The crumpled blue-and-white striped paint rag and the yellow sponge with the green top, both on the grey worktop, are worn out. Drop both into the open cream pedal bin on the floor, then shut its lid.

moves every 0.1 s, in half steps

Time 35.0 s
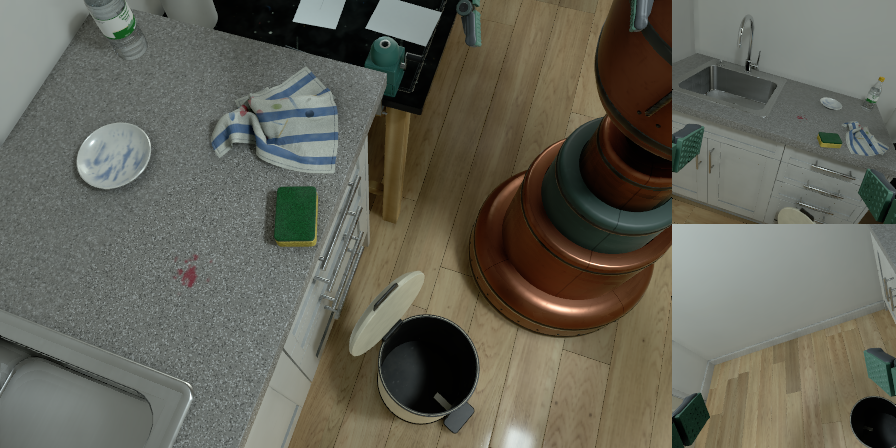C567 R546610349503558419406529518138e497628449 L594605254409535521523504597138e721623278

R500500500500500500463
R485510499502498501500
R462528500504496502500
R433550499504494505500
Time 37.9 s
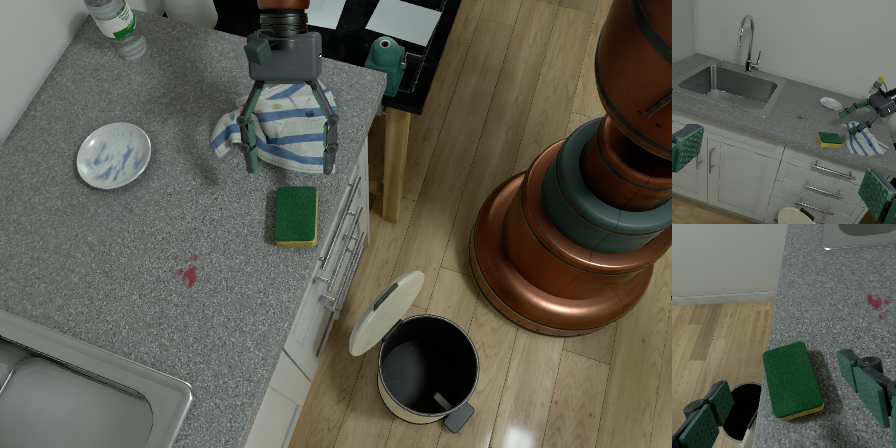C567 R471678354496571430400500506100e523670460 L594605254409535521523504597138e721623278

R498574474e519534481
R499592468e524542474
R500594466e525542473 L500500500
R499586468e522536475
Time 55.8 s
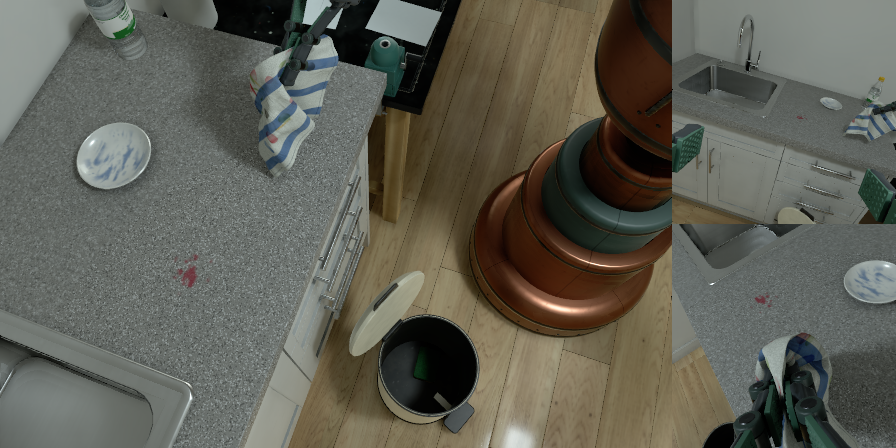C567 R472660382452571448427500568005e535674469 L594605254409535521523504597138e721623278

hold
hold
hold
hold
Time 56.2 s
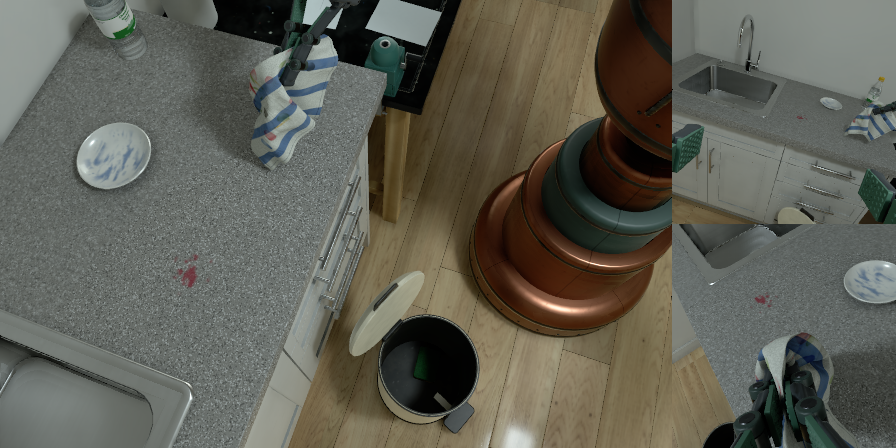C567 R472660382452571448427500568005e535674469 L594605254409535521523504597138e721623278

hold
hold
hold
hold
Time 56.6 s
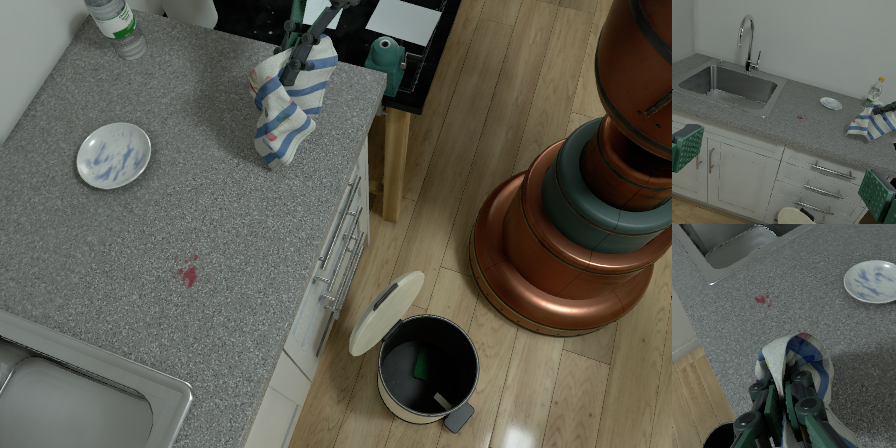C567 R472660382452571448427500568005e535674469 L594605254409535521523504597138e721623278

hold
hold
hold
hold
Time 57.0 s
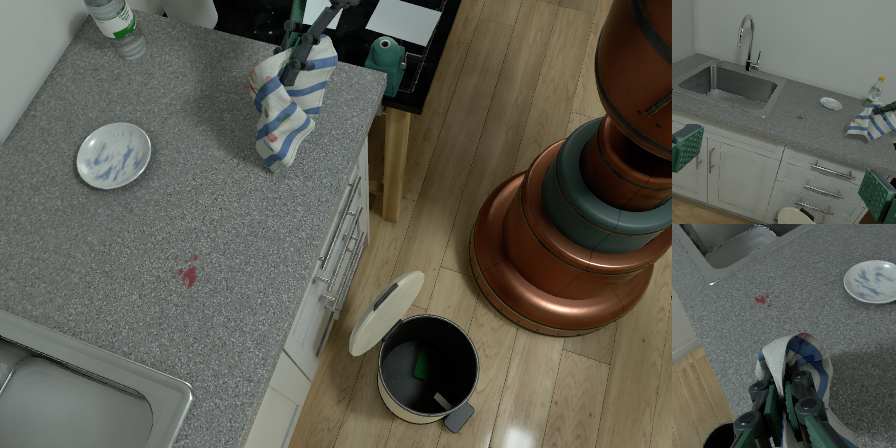C567 R472660382452571448427500568005e535674469 L594605254409535521523504597138e721623278

hold
hold
hold
hold
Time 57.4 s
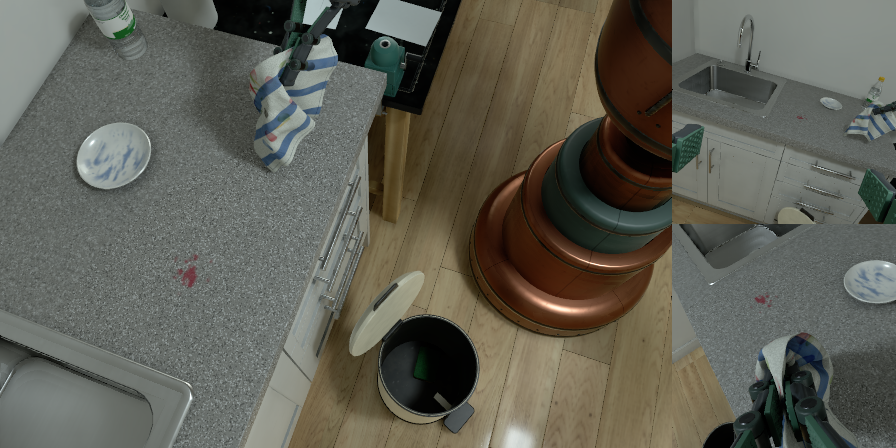C567 R472660382452571448427500568005e535674469 L594605254409535521523504597138e721623278

hold
hold
hold
hold
hold
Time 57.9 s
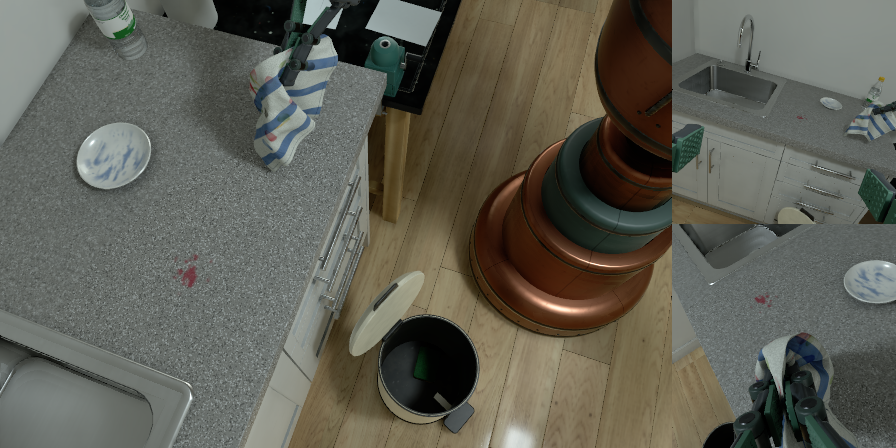C567 R472660382452571448427500568005e535674469 L594605254409535521523504597138e721623278

hold
hold
R516486477500490500500
R535472450499480502500e465490475
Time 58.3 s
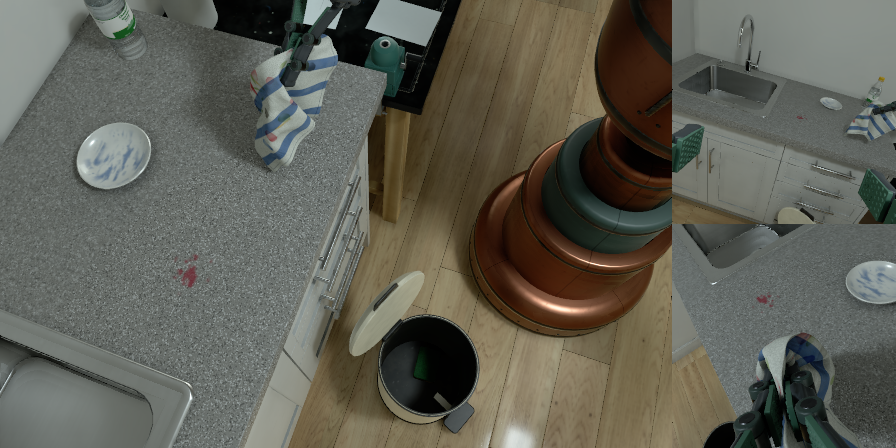C567 R473659381453571447426500567005e535674469 L594605254409535521523504597138e721623278

R556468417501470503500e451488464
R574478396501464503500e450492454
R584502386501462503500
R587528387500462500500
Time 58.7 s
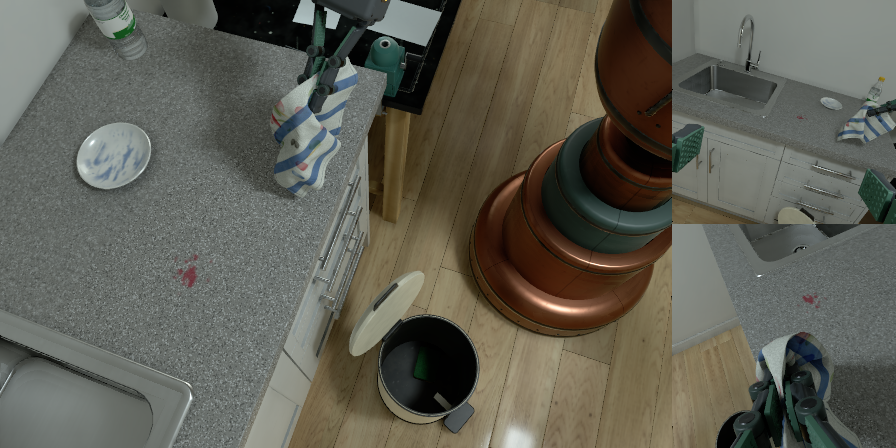C567 R483656365462570440415498552005e528672463 L594605254409535520523504597138e721623278

R585554393500466500500
R580576402498470499500
R575594411498474499500
R571606419500478500500
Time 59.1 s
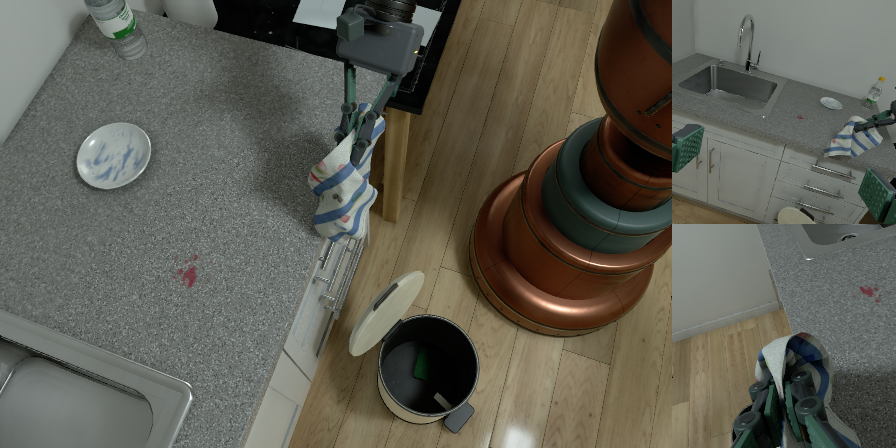C567 R495668349472571435408498538005e528677457 L594605254409535521523504597138e721623278

R567614427500482500500e559558481
R564620432500484500500e567558483
R560626436500486500500e573558488
R557630442500488500500
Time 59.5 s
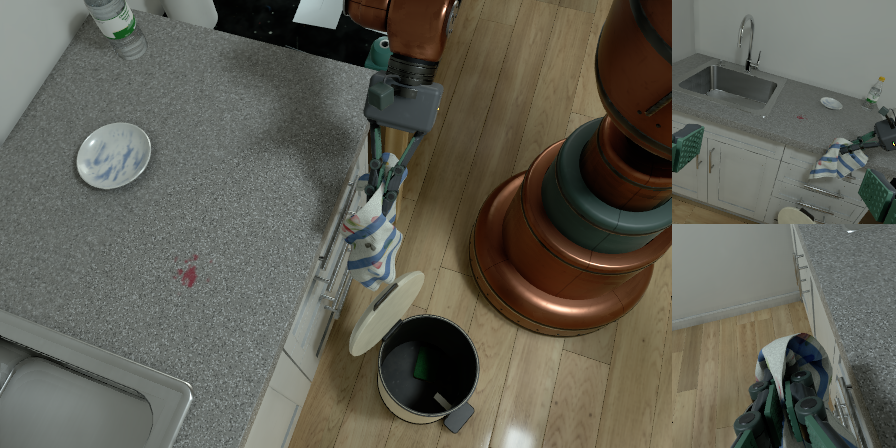C567 R505687339477571433405498530005e537685454 L594605254409535520523504597138e721623278

R554634447500490500500
R552636448500492500500
R550636451500492500500
R550636451500492500500
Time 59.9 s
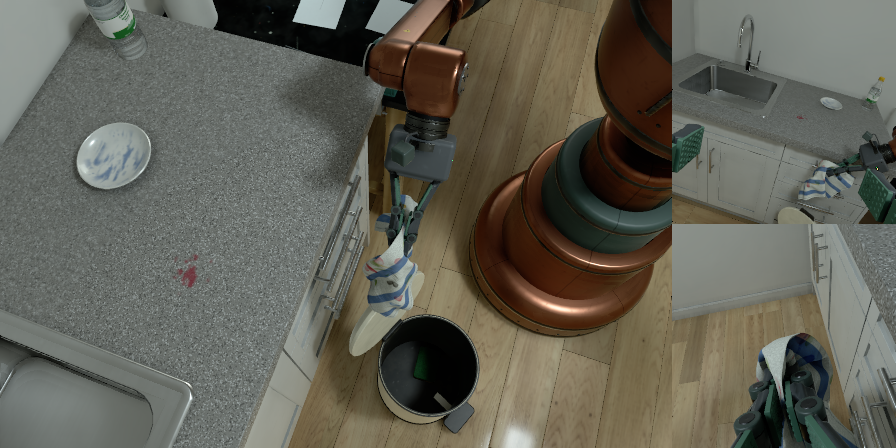C567 R513707330480571432403498526005e548692453 L594605254409535521523504597138e721623278

R549638453500492500500
R549638453500492500500
R548640455e559530477
R547640457502494501500e555530472
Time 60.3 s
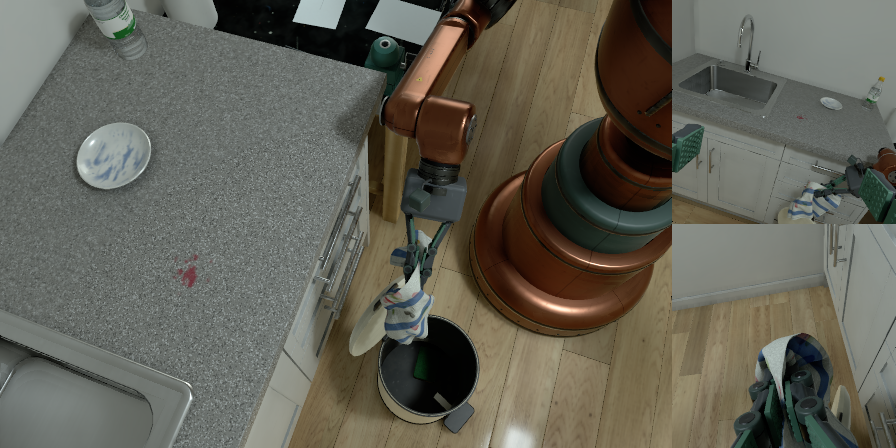C567 R520729323483571431403498522005e556697451 L594605254409535521523504597138e721623278

R546642459e550528469
R543642459e542524467
R542644463e536522465
R538644466503498499500e532520460
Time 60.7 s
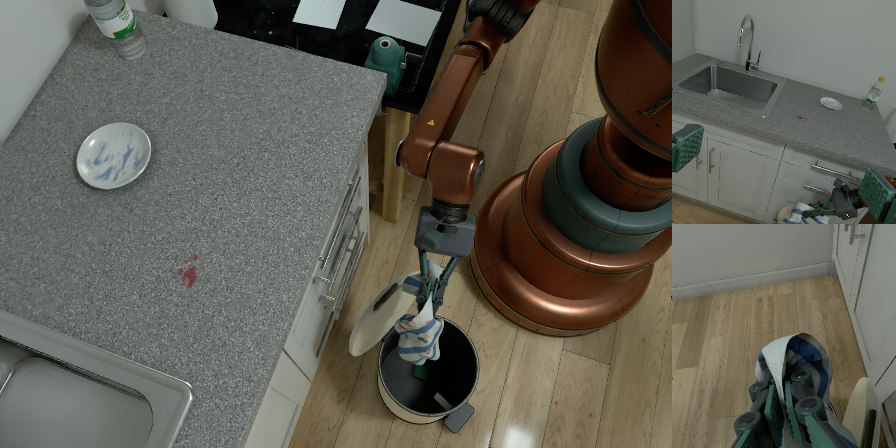C567 R527751316484571432402498521005e564701445 L594605254409535521523504597138e721623278

R536644469503500499500e526518457
R533646472e520518452
R531648475503502499500e518516448
R527648478503504499500e514516442
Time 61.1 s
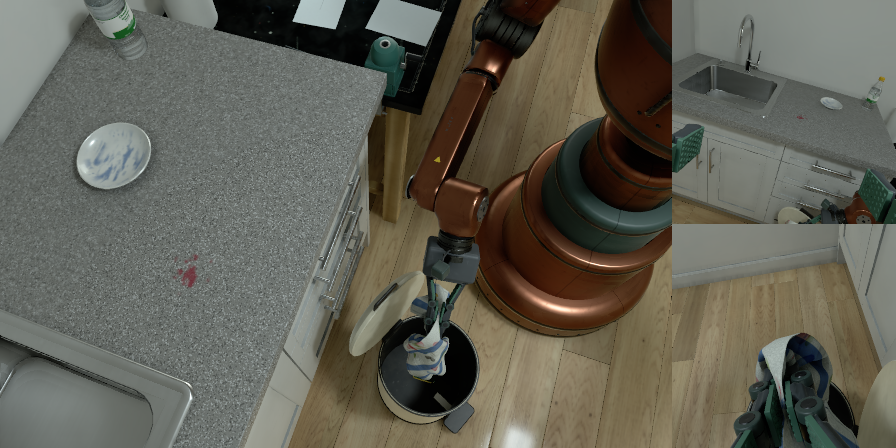C567 R532774311484572432402498521005e567704438 L594605254409535520523504597138e721623278

R525648482504506500500e508514437
R522648484504508500500
R519650490504510500500
R515648492504510500500
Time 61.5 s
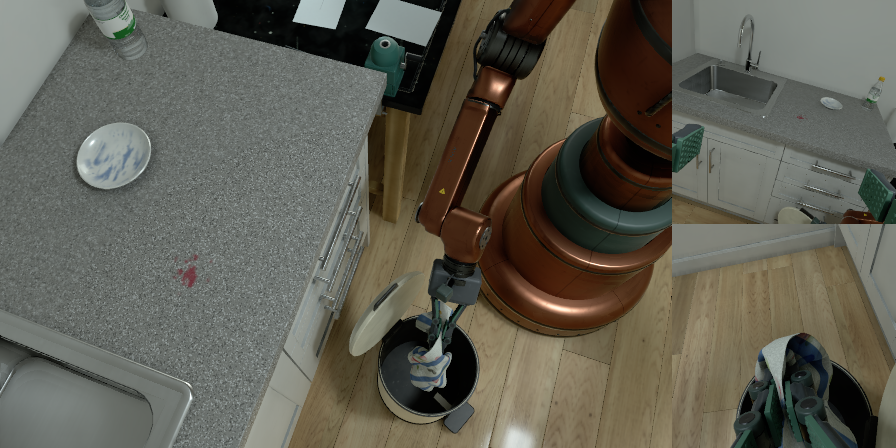C567 R535797308481573434403498525005e567706427 L594605254409535520523504597138e721623278

R511642497504512500500
R507630499504512500500
R503610504504510500500
R499586506504508500500
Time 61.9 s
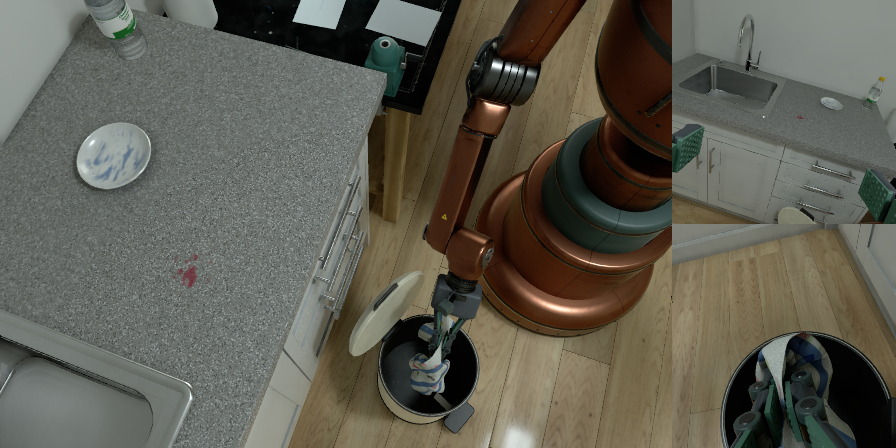C567 R537817308477574436405497531005e562706412 L594605254409535520523504597138e721623278

R494554508504506500500
R492528507
hold
hold
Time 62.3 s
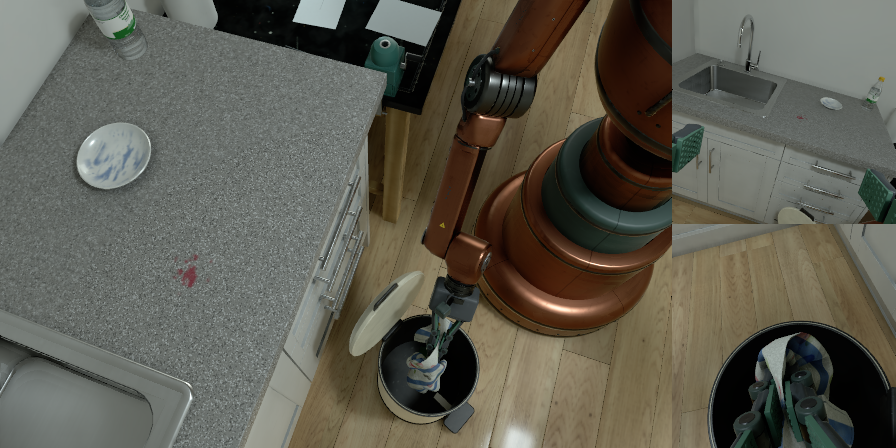C567 R536822308476575438406497533005e559704404 L594605254409535521523504597138e721623278

hold
hold
hold
hold
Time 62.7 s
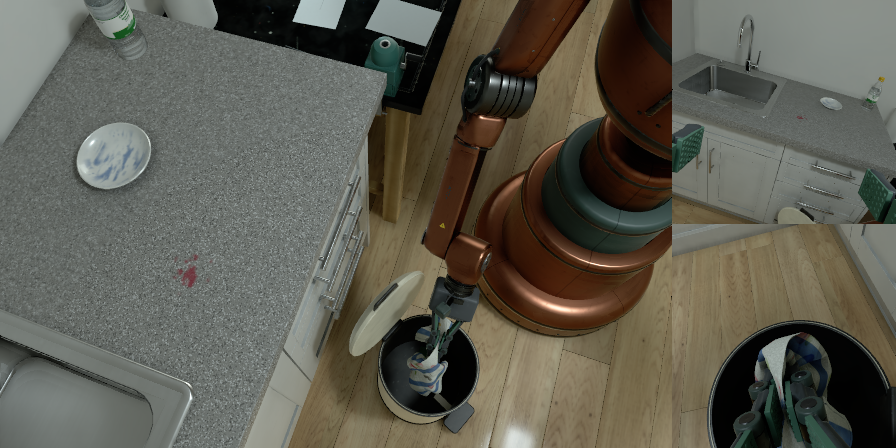C567 R536822308476575438406497533005e559704403 L594605254409535521523504597138e721623278

hold
hold
hold
hold
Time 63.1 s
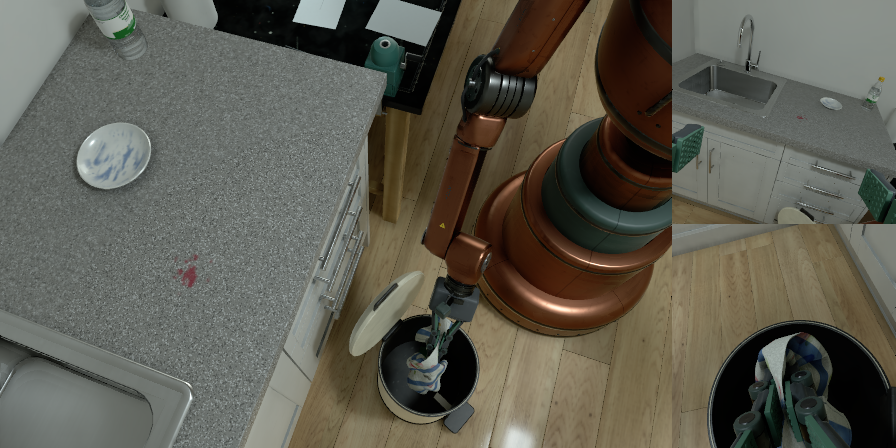C567 R536822308476575438406497533005e559704403 L594605254409535521523504597138e721623278

hold
hold
hold
hold
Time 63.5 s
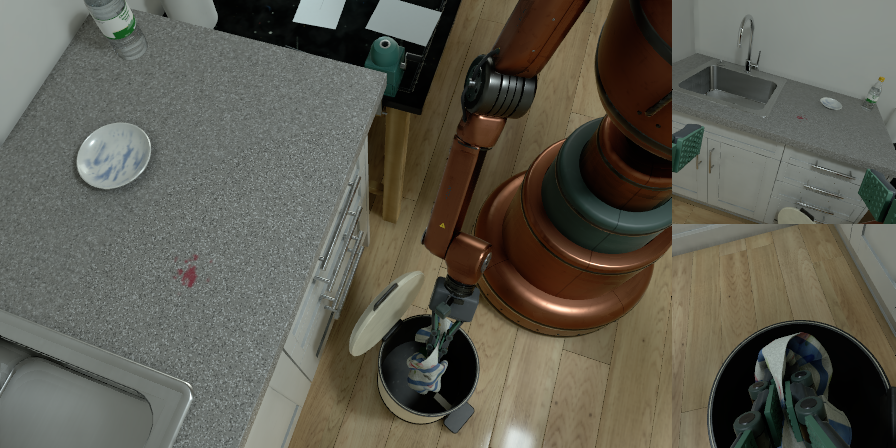C567 R536822309476575438406497533005e559704403 L594605254409535521523504597138e721623278

hold
hold
hold
hold
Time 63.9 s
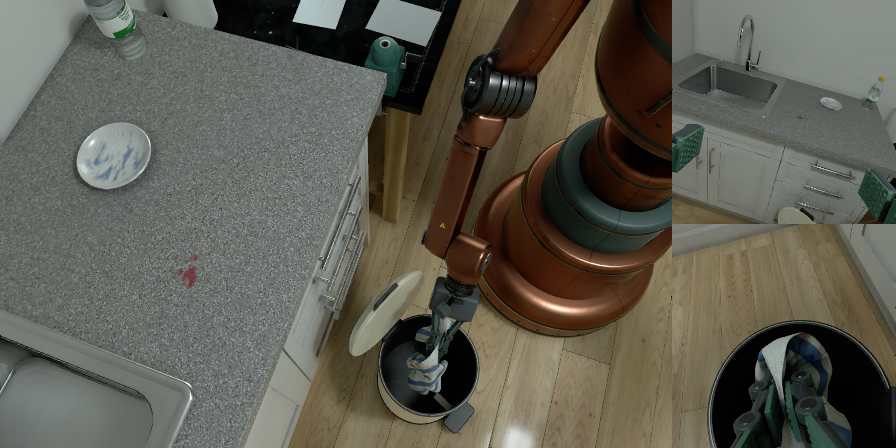C567 R536822309476575438406497533005e559704403 L594605254409535521523504597138e721623278

hold
hold
hold
hold
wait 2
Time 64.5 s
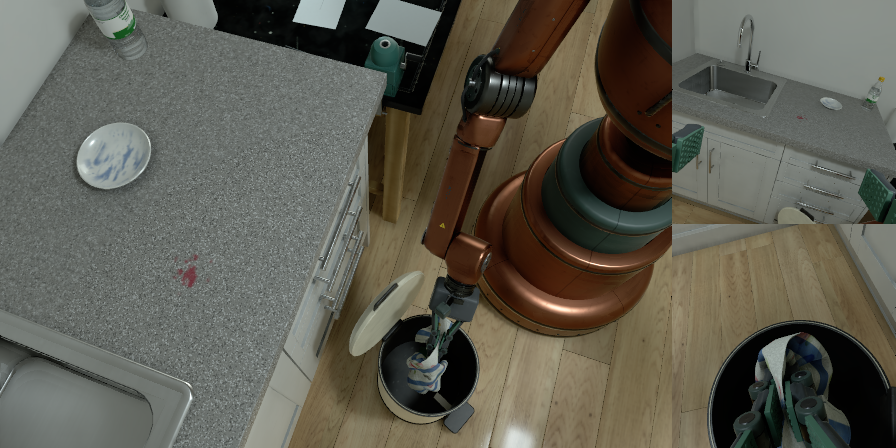C567 R536822309476575438406497533005e559704403 L594605254409535521523504597138e721623278

R500500500500500500540
R500500500500500500540
R500500500500500500540
R500500500500500500540
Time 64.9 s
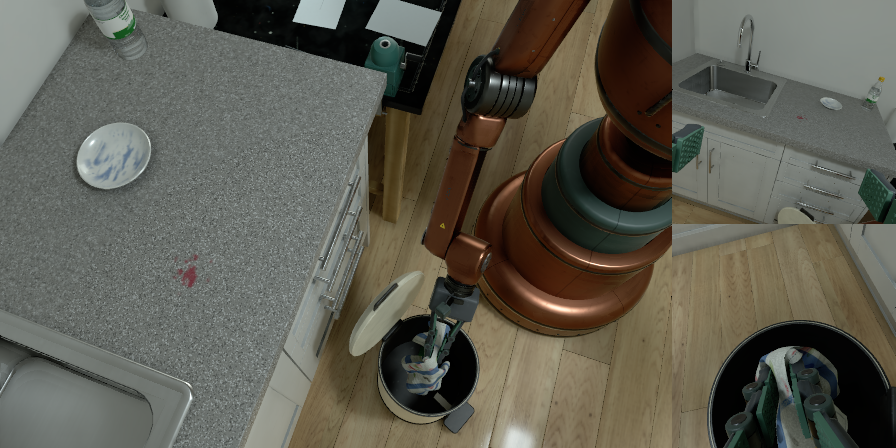C567 R536822308476575438406497533019e559704403 L594605254409535521523504597138e721623278

R500498500500500500540
R500498500500500500540
R500500500500500500533
hold
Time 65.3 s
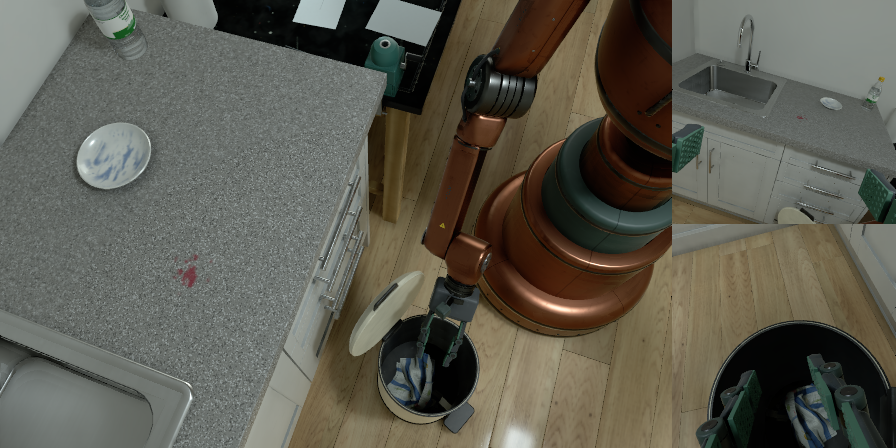C567 R536822308476575438406497533054e559704403 L594605254409535521523504597138e721623278

R500500500
hold
R498494499
R486474493
